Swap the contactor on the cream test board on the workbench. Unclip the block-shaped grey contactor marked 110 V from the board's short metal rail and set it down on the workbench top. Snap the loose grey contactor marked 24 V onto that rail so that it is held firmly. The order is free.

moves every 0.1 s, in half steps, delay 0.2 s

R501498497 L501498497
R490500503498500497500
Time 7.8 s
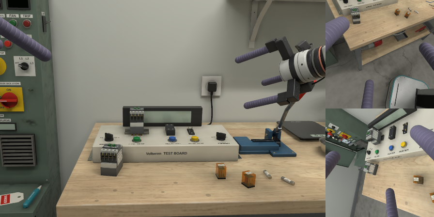C515 R554537448436537568575510565116e658576365 L448520359545554572589465471116e440469218

R474502515496502493494
R457504526491504489500e488446573
R447506532489504485500e470446590
R442506535488504484496e465436593
R443506537488504484500e465422586
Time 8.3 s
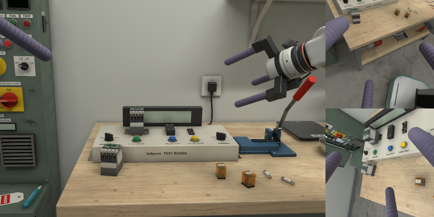C515 R547538453440545566577508563110e657569374 L448520359544554572589465471116e440469219

R443506534488504484500e465410577
R443504534488504484495e461400570
R445506533488504484500e459402562
R445508533490504483500
R445508533491504484496
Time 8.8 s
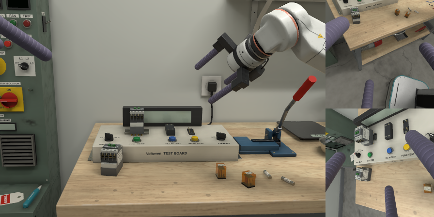C515 R531541464451561562580503560101e648547396 L448520359544554572589465471116e440469218

R445508533489504485500
R445510533488504484500
R441512533488504484496e419418536
R439514534488504484500e408428533
R435520539486504483500
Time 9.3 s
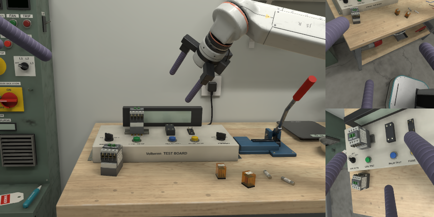C515 R516544474465574557582496556093e632520409 L448520359544554572589465471116e440469218

R435518539488504482495
R436520538488504482500
R438522537488504482496
R444522536488504484500
R450522530489504485500
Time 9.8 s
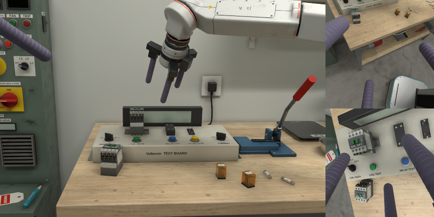C515 R498550486481586547584489554084e604502416 L448520359544554572589465471116e440469218

R452524529490504487500
R458522528492502486500
R464520522493502488500
R479510512496502493497
R495502503499500498497
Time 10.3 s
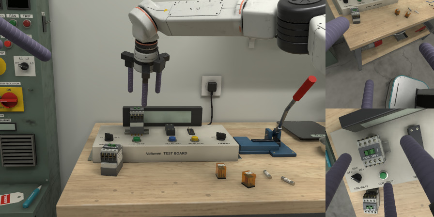C515 R484557495496592538583482553084e573499416 L448520359544554572589465471116e440469218

hold
R505496497
hold
hold
hold
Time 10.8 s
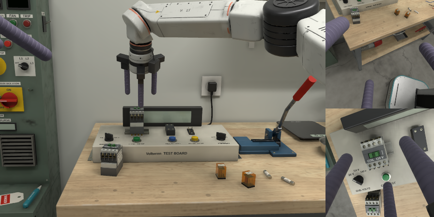C515 R483558496498593537583481553081e565500416 L448520359544554572589465471116e440469218

hold
R504496495
R504494495
hold
hold
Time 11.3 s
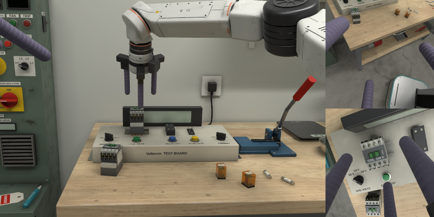C515 R483558496498593537583481553081e566500416 L448520359545554572589465471116e440469218

R503498496
hold
R497508495
R487528489
R484544488
R489552492
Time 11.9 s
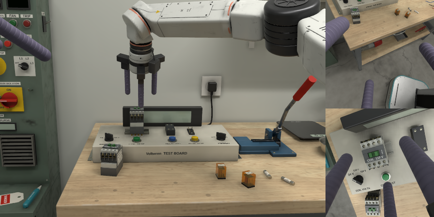C515 R483559495498593537583481553081e566501416 L448520359545554572589465471116e440469218

R495552498
R501554502
R502546503501500502500
R501536502
R500522500500500500460
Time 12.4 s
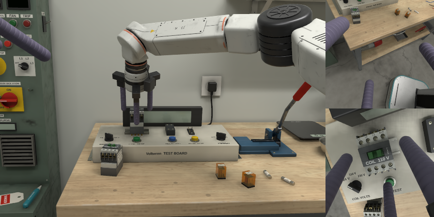C515 R480573495498593537583481552081e564506417 L448520359545554572589465471116e440469218

R501510497
R501500497
hold
hold
hold
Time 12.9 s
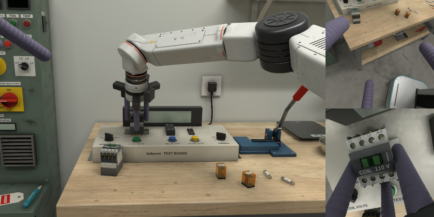C515 R480579495498593537583481552053e564509418 L448520359545554572589465471116e440469218

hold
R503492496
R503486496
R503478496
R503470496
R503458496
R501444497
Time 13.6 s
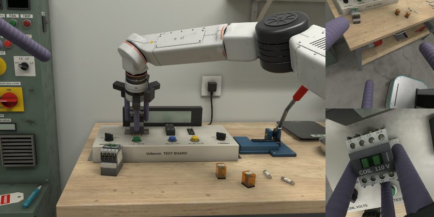C515 R480579495498593537583481553053e564509418 L447520359545554572589465471116e440469218

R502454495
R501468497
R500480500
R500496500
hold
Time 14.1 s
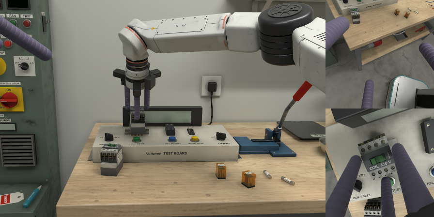C515 R480569495497593537583482553054e564505417 L448520359544554572589465471116e440469218

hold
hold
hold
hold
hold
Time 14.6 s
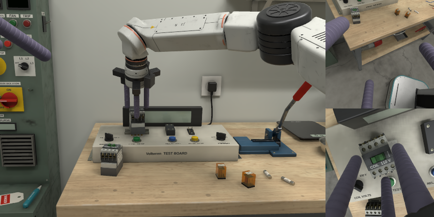C515 R480569495498593537583481552054e563505417 L448520359545554572589465471116e440469218

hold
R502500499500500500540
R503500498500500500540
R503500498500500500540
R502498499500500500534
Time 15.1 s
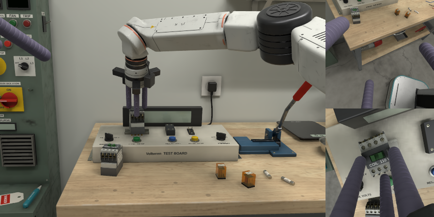C515 R480569495497593537583481553041e563505417 L448520359545554572589465471116e440469218

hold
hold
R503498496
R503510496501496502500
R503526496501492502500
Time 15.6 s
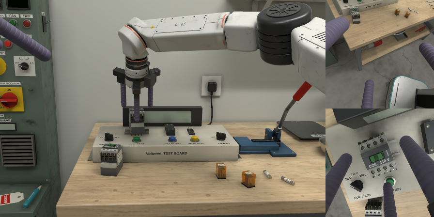C515 R480569495498593537583482553082e564505417 L448520359545554572589465471116e440469218

R503536496500490500500
R502538495500488500500
R501528497500490500500
R503518496500494500460
R501508497500496500460
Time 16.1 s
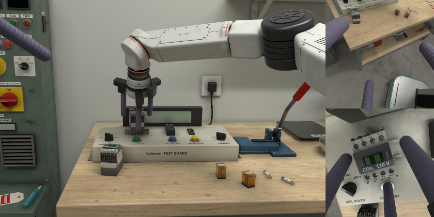C515 R480577495494593536578482559082e566508418 L448520359545554572589465471116e440469218

R501504497500498500460
R501500497500500500470
hold
hold
hold
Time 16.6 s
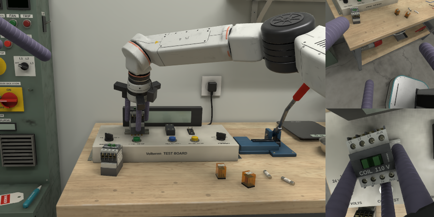C515 R480580495494593536577482561053e567509419 L448520359545554572589465471116e440469218

hold
R503492496
R503486496
R502480499
R501474497
R500470496503500501500
R500464496
R501462497
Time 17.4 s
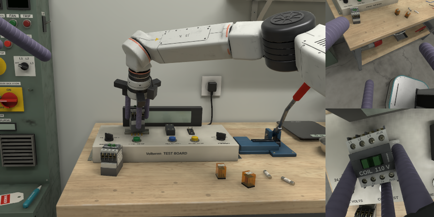C515 R480577495494593536577482561053e567508418 L448520359545554572589465471116e440469218

R501462497
R503476496
hold
hold
hold
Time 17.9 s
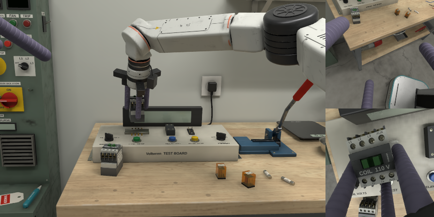C515 R480569495493593536577481561053e567505418 L448520359545554572589465471116e440469218

R508494482
R517494461500502500500
R527494437500504500500
R533494420500504500500
R538496412500504500500
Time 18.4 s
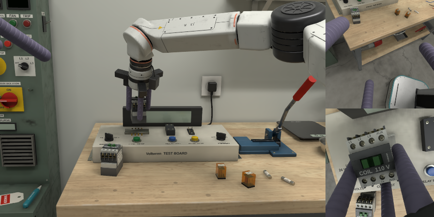C515 R482569490494593537578481560053e571504418 L447520359545554572589465471116e440469218

R540496407500504500500
R540498404499506498500
R540502404499506498500
R538512408497504499500
R536528416497504499500
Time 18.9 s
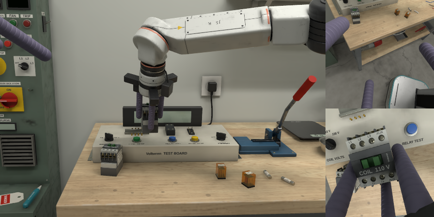C515 R492569465495593538580481557053e589500417 L448520359545554572589465471116e440469218

R526554440499506498500
R515576466e497532511
R506574485500504500500
R502560495
R501540497
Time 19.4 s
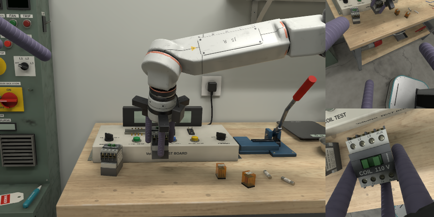C515 R499584449497593537582481554053e597503418 L448520359545554572589465471116e440469218

R503530496500500500500
R503524496
R501520497
R501510497
hold
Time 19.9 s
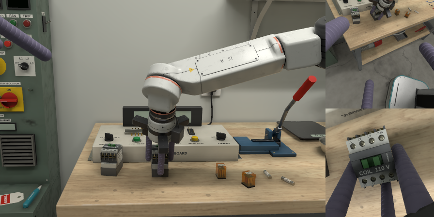C515 R499595449497593537583482553053e595508419 L448520359544554572589465471116e440469218

hold
R502504499500500500529
hold
hold
hold
R503496496
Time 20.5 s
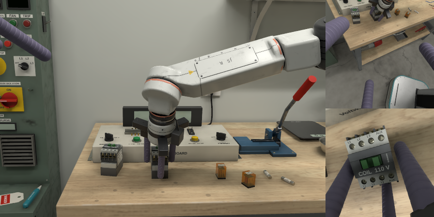C515 R499596449497593537583482553075e595509420 L448520359545554572589465471116e440469218

hold
hold
hold
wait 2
R500478496
R501456493
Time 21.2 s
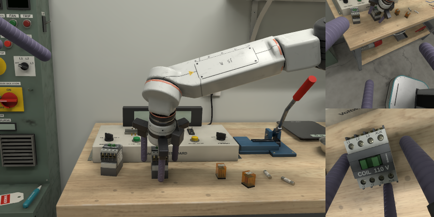C515 R499596449497593537583481553082e595509420 L448520359545554572589465471116e440469218

R501434490
R500418488500502500500
R494408490500506500500
R482410489500512500500
R454436496500514500500
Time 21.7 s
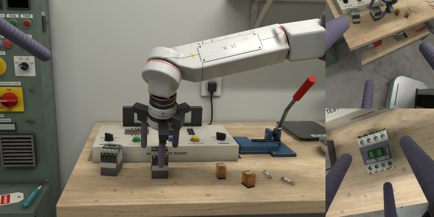C515 R499583448497593537583482552082e597504418 L448520359545554572589465471116e440469218

R425470501499512498500
R412500506501512497500
R410516507502512499500
R417522507501512502500
R426520507502510503500
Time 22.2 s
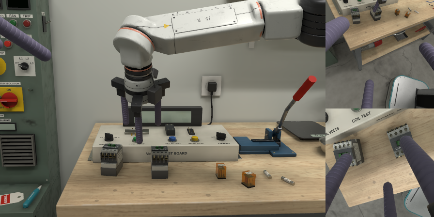C515 R484570448502593537588481543082e580496416 L447520359544554572589465471116e440469218

R444516506501508502500
R461510504501506502500
R480504502
hold
hold
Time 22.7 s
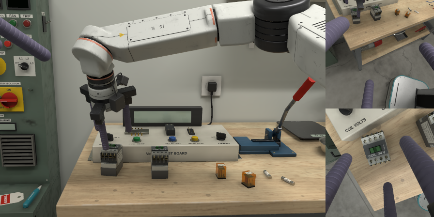C515 R465575450506593536592481534082e558498413 L447520359545554572589465471116e441469218

hold
hold
hold
R503500501
hold
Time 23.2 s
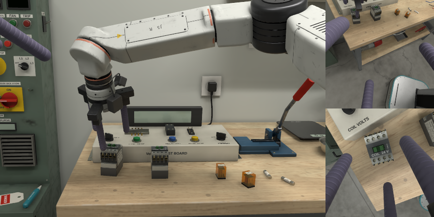C515 R465575450505593537592482534082e558499413 L448520359545554572589465471116e440469218

R503498501
hold
hold
hold
R502518499
R503538501
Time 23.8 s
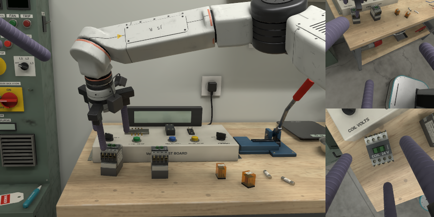C515 R465575450505593537592482534082e558499413 L448520359545554572589465471116e440469218

R504550503500498500500
R502550503
R504550503
R504546503
R502536503
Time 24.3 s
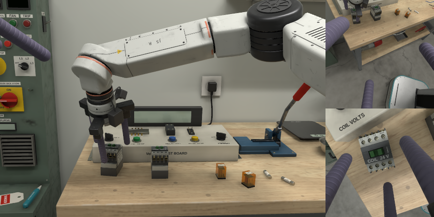C515 R465586451505593537592481535082e557504415 L447520359545554572589465471116e440469218

R502526503500500500460
R501514502500500500460
R502504499501500502460
R503500496501500502462
hold
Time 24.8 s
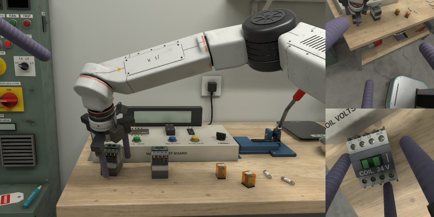C515 R465595452505593537592481535079e556508416 L447520359545554572589465471116e440469218

R502498499
hold
R502498499
R502498499500500500500
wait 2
R502474499
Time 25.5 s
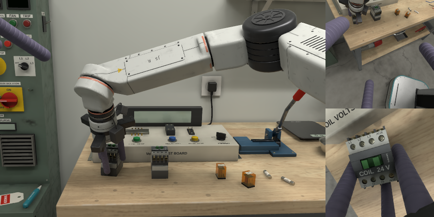C515 R465595452505593537592482535053e556509416 L447520359545554572589465471116e440469218

R502448499500498500500
R501416497500494500500
R503400501500492500500
R509398520500492500500
R516414546502492499500
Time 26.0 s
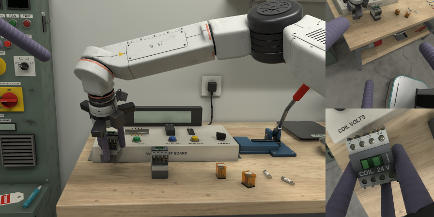C515 R465583452504593536591482538053e558504415 L447520359545554572589465471116e440469218

R525444573502492499500
R531472593501490502500
R535490600501490502500
R537496599503492501500
R535498595503492501500
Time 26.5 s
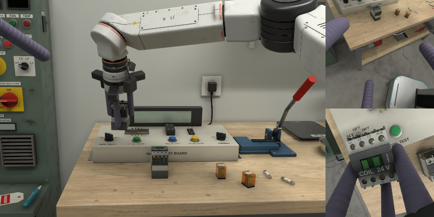C515 R471567470500593536587482545053e563498414 L447520359545554572589465471116e440469218

R532502590503490501500
R525512569503492501500
R517516548
R508510523502498499500
hold
